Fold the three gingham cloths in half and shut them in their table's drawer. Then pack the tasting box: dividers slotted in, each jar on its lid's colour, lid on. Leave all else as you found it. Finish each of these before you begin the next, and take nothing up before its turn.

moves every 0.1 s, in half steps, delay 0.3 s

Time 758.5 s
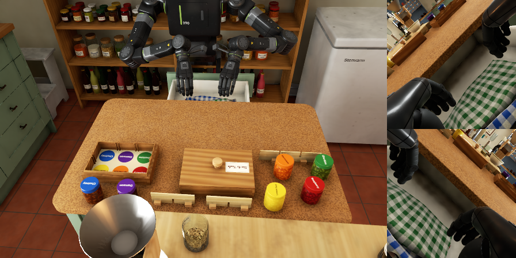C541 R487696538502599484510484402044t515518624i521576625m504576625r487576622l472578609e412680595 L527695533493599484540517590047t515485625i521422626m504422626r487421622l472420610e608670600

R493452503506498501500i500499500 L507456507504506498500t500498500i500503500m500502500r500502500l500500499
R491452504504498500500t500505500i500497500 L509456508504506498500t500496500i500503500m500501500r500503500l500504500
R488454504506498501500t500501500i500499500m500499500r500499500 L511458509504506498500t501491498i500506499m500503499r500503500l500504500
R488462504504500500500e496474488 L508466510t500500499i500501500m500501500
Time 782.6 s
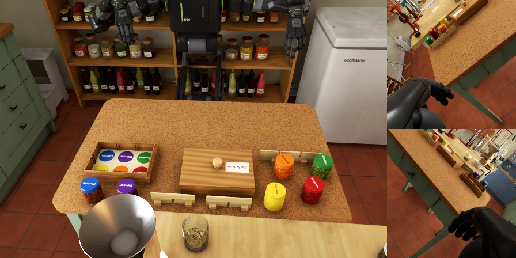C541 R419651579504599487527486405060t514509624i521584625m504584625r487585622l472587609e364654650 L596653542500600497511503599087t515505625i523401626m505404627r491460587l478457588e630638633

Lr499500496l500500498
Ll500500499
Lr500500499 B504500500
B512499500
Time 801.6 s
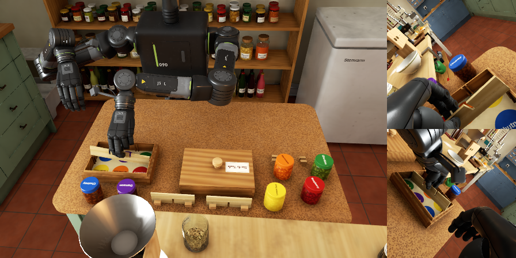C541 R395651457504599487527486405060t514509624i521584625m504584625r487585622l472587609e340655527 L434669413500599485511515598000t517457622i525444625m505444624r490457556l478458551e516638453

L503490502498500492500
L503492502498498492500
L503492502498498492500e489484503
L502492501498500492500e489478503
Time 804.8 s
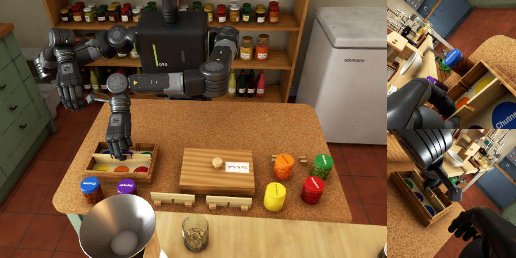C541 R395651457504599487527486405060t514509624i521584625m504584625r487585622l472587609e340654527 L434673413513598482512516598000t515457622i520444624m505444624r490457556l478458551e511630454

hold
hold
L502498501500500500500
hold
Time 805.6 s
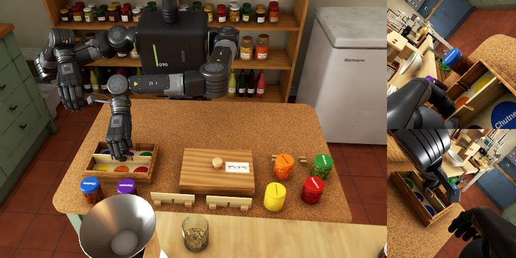C541 R395651457504599487527486405060t514509624i521584625m504584625r487585622l472587609e340655527 L434674413513597482512517598000t515457622i520444624m505444624r490457556l478458551e511631454

L502498501502500501500t500485493i500512495m500507497
L503498499t500496498i500503499m500502499
Lt500501500i500499500m500499500
Lt500501500i499498500
Lt500501500i499498500m500498500
L502498501t500502500i499498500m500497500
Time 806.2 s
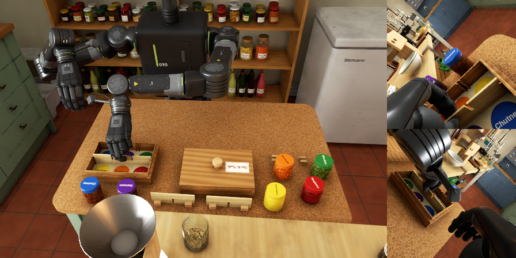C541 R395651457504599487527486405060t514509624i521584625m504584625r487585622l472587609e340654527 L434674412513598482512516598000t515458622i521444624m505443625r490457556l478458551e511631454

Lt500502500i500498500
L502490501t500502500i500499500m500499500
L502474501t500501500i500501500
L502458501t500504501i502500500m500499500r500502503l500501504
L506450499499500502500t500505501i503498500m501499500r500501503l500501503
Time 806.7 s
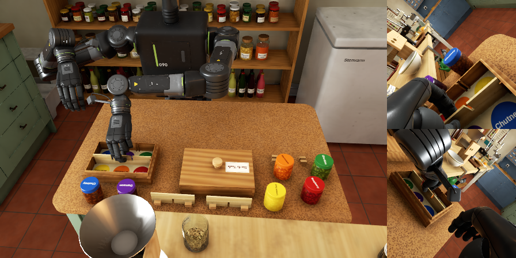C541 R395651457504599487527486405060t514509624i521584625m504584625r487585622l472587609e340654527 L434674412513598482512516598006t515461623i520441625m505440625r490457556l478458551e511631454

L517450492501500506500t500505502i503497501m501498501r500502507l501502506
L534456479506500513500t501504501r500500504l501501503
L553462467509502520500r500500504l500500503
L567468457508502524500r500500502l500500502e584502491
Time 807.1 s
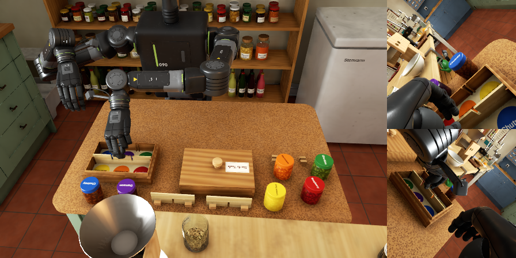C541 R395651457504599487527486405060t514509624i521584625m504584625r487585622l472587609e340654527 L434668412512598482512516598010t514464623i522440624m505439625r490458559l478459553e511628454

L576476453508502524500t500501500r500500502e589506494
L579480453511500521500
L577486456509500515500r500501501l501500501
L569492461507500507500r500501501
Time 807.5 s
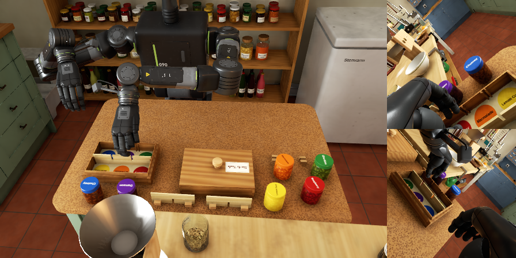C541 R395651457504599487527486405060t514509624i521584625m504584625r487585622l472587609e340654527 L442661407502599487511513598015t515468624i523438626m506438625r490459564l478460558e522627452

L567496464
L565498468506500499500r500500501
L570498468507500497500
L568498470507500497500e536496506
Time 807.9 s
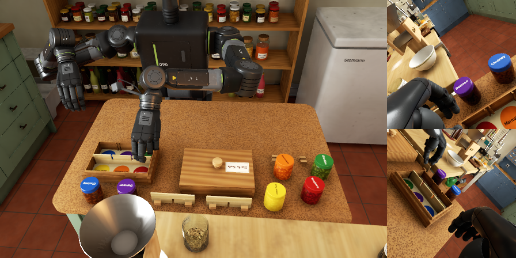C541 R395651457504599487527486405060t514509624i521584625m504584625r487585622l472587609e340654527 L456659398491599492510509599016t515469624i523438626m506438625r490460565l479461559e537629452

L570498468505500496500
L568498470505500496500
L571498469508500495500
L572498472508500495500
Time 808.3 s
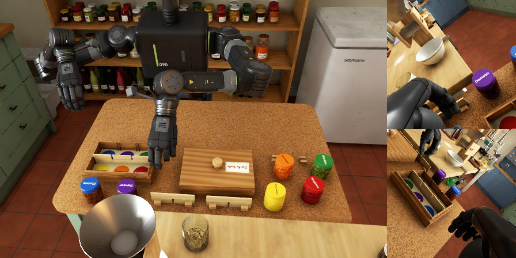C541 R395651457504599487527486405060t514509624i521584625m504584625r487585622l472587609e340654527 L468659392493600496511505599016t515469624i523438626m506438625r490460566l479460559e544630453

L570498471506500494500
L570498471506498494500
L570498471506498494500
L569498472505500496500e517492506
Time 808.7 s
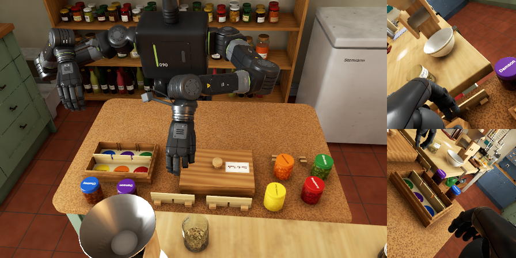C541 R395651457504599487527486405060t514509624i521584625m504584625r487585622l472587609e340655527 L481659386496600501511500599016t515469624i523438626m506438625r490460566l479460559e549630455

L569498472505500496500
L569500472
L569500472502500497500
L567502471501500498500
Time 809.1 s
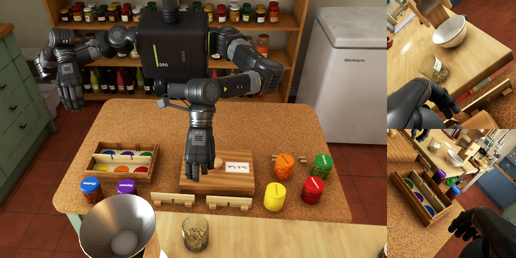C541 R395651457504599487527486405060t514509624i521584625m504584625r487585622l472587609e340654527 L494659381499600505510495599016t515469624i523438626m506438625r490460566l479460559e553629456

L567504471
L570512471
L566522473t500499500i500501500m500501500
L557534477
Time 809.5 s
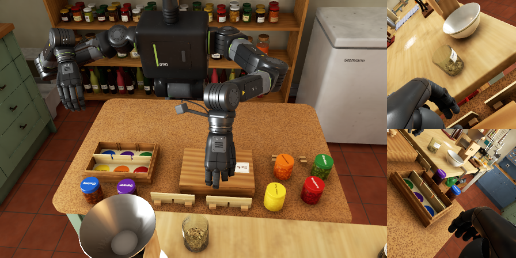C541 R395651457504599487527486405060t514509624i521584625m504584625r487585622l472587609e340654527 L507659375501600507510493599016t515469624i523438626m506438625r490460566l479460559e556629457

L537540486
L523540493
L510530499
hold
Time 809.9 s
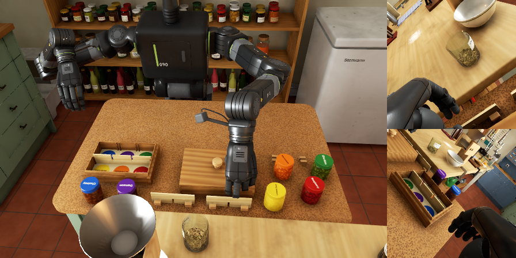C541 R395651457504599487527486405060t514509624i521584625m504584625r487585622l472587609e340654527 L519663370501600507510493599014t515468624i523438626m506438625r490460566l479460559e558631458

hold
L499498502
hold
hold
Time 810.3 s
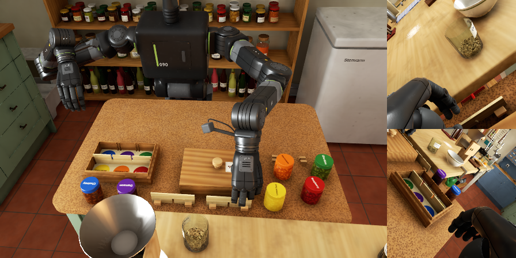C541 R395651457504599487527486405060t514509624i521584625m504584625r487585622l472587609e340654527 L522669368501600507510493599014t515468624i523439626m506439625r490460566l479460559e560635458

L501502503
L501506503
L502510501
L502510501e499496497
L502508501e498498496
L502506501e498500499
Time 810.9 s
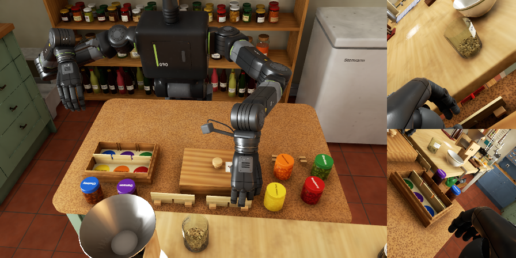C541 R395651457504599487527486405060t514509624i521584625m504584625r487585622l472587609e340654527 L521670368501600507510493599014t515468624i523439626m506439625r490460566l479460559e560635458

L501508503
L501510503
L501510503
L502508501
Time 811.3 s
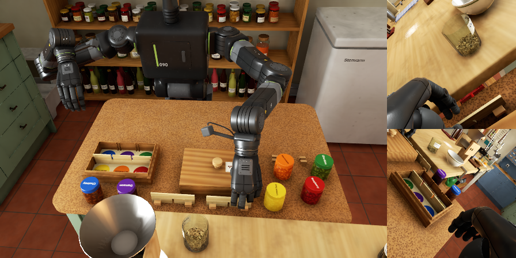C541 R395651457504599487527486405060t514509624i521584625m504584625r487585622l472587609e340654527 L522672368501600507510493599014t515468624i523439626m506439625r490460566l479460559e560635458

L502508501
L502508501
hold
hold
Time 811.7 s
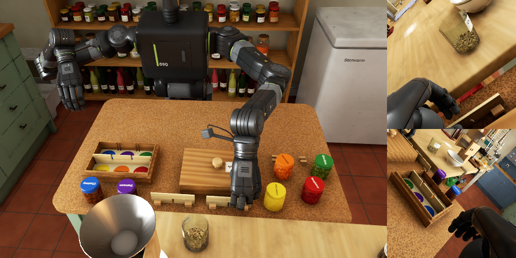C541 R395651457504599487527486405060t514509624i521584625m504584625r487585622l472587609e340654527 L521674368501600507510493599014t515468624i523439626m506439625r490460566l479460559e560636458

L501498503
hold
hold
L502498504i500501500m500501500
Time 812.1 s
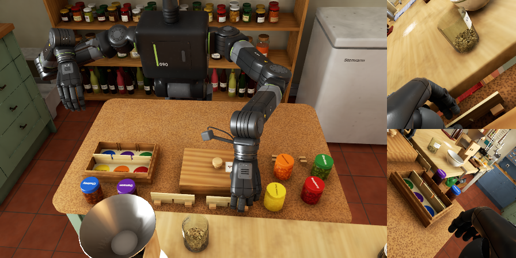C541 R395651457504599487527486405060t514509624i521584625m504584625r487585622l472587609e340654527 L521676368501600507510493599014t515468624i523439626m506439625r490460566l479460559e560637458

L501498506t500497499i500502499m500502499
L502498508t501488496i500506498m500506497r500500498l500500499
L502498508t500496500i500505500m500505500r499500500l500501500
Li500502501
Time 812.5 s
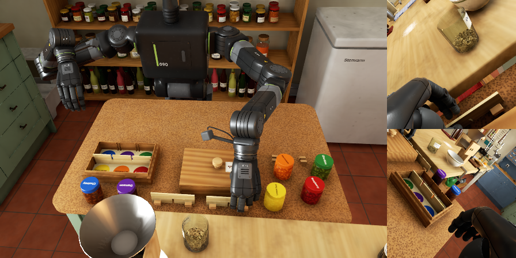C541 R395651457504599487527486405060t514509624i521584625m504584625r487585622l472587609e340654527 L521676368501600507510493599014t515468624i523439626m506439625r490460566l479460559e560637458

L502498504t499507502i500502501m500497501r500500501
Li500505500
hold
Lt501494499i500502499m500503500
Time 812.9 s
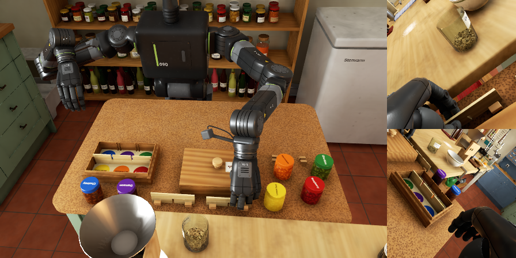C541 R395651457504599487527486405060t514509624i521584625m504584625r487585622l472587609e340654527 L521676369501600507510493599004t515463624i523444625m506444625r490460566l479461559e561637459

Lt502482494i498506497m500509497r500500498l500499498
Lt503472488i497511494m499514494r500500497l501500497
Lt503474488i497514493m499512494l501500497
Li497516492r500500497l501499497
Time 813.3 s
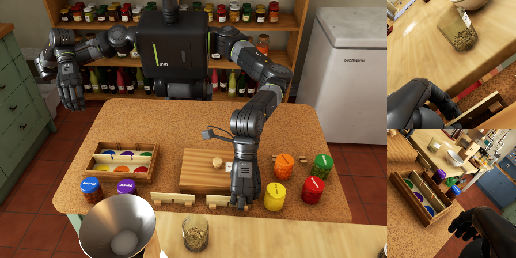C541 R395651457504599487527486405060t514509624i521584625m504584625r487585622l472587609e340654527 L522676369501600507510493599006t515466624i523448625m506441625r490460566l479461559e562637459

L501496503r500500497l501500498
L501492503l500500498
L501486503r500500497l500500498
L502480501
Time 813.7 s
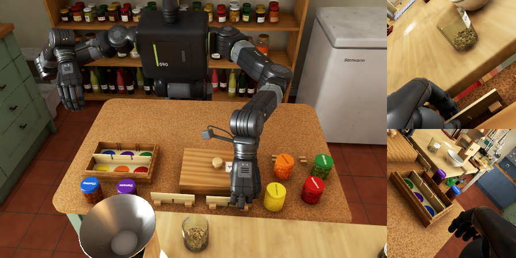C541 R395651457504599487527486405060t514509624i521584625m504584625r487585622l472587609e340654527 L522676369501600507510493599000t515460623i524447625m505447624r490460563l479461556e562637459

L500470500
L497452501r500499498l500499498
L493440503
L488436504
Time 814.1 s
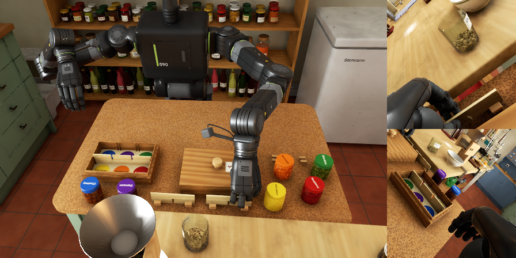C541 R395651457504599487527486405060t514509624i521584625m504584625r487585622l472587609e340654527 L522674369501600507510493599000t515460623i524447625m505447624r490460559l479460553e561636459

L482444506500502500500r499499499l500499499
L474454507500506500500
L465462511500512500500
L452468517500518500500r500499499
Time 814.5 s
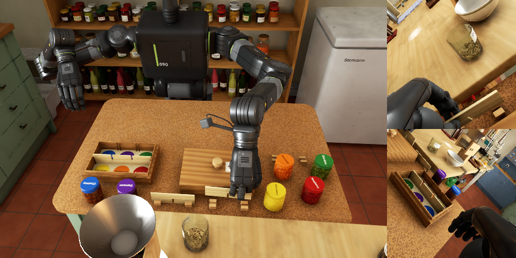C541 R395651457504599487527486405060t514509624i521584625m504584625r487585622l472587609e340654527 L520665369501600507510493599000t515460623i524448625m505446624r491459557l479459551e560632458

L442472521500524500500e479484492
L439478523500528500500e479486492
L439484523500530500500
L441490522502530501500
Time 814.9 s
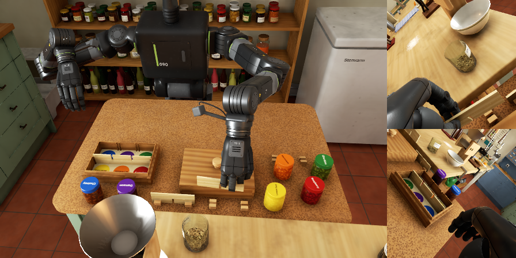C541 R395651457504599487527486405060t514509624i521584625m504584625r487585622l472587609e340654527 L514657371501600507517493598000t515460623i524448625m505446624r490458557l478459551e556629457

L444494522502528501500
L443498523500528500500
L445500524499530502500
L445498524499532502500
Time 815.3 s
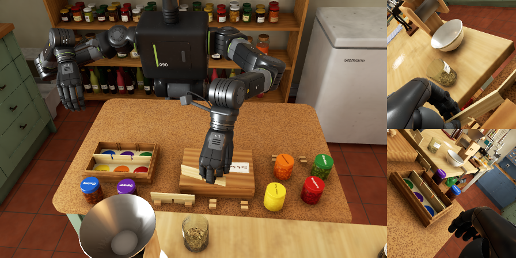C541 R395651457504599487527486405060t514509624i521584625m504584625r487585622l472587609e340654527 L502654375503600506535493594000t515460623i524448625m505446624r490458556l478459551e553627456

L446498525502532501500
L446498525500532500500
L444498529500532500500
L444498529499534502500
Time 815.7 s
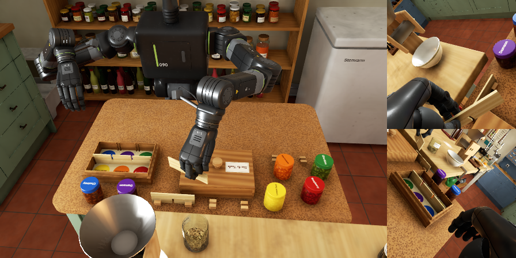C541 R395651457504599487527486405060t514509624i521584625m504584625r487585622l472587609e340654527 L491654379504600506552493585000t515460623i524448625m505446624r490458556l478459551e549628455

L444496529499534502500e471494494
L447498528500534500500e467498496
L447496528500534500500e463498496
L446498530502534501500e461500495
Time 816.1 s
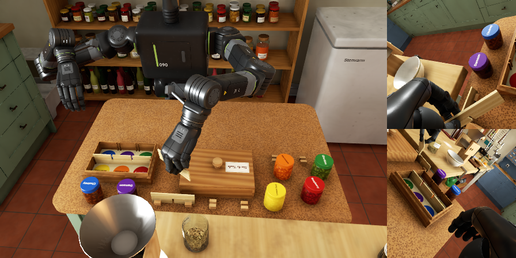C541 R395651457504599487527486405060t514509624i521584625m504584625r487585622l472587609e340654527 L480654384505600505569493572000t515460623i524448625m505446624r490458556l478459551e544629453

L446500530502534501500e462502497
L448500531500532500500
L449496532499532502500
L448498538500532500500t502476489i495516492m500511493r500499500
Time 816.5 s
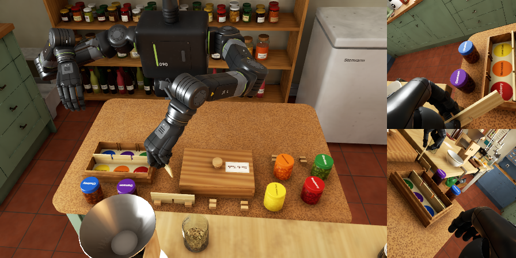C541 R395651457504599487527486405060t514509624i521584625m504584625r487585622l472587609e340654527 L470654389506600504584493554000t515460623i524448625m505446624r490458556l478459551e538629453

L449500541500534500500
L449504544500534500500
L450506542500534500500
L451508540500534500500
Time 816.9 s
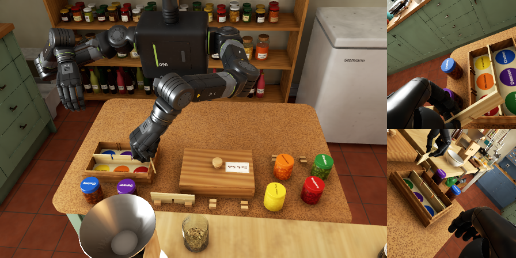C541 R395651457504599487527486405060t514509624i521584625m504584625r487585622l472587609e340654527 L459654394506600503593493535000t515460623i525448624m506446624r490458556l478459551e531629452

L454508535500534500500t505475489i493512494
L457512527501534503500
L465514518501530503500
L475520510500524500500
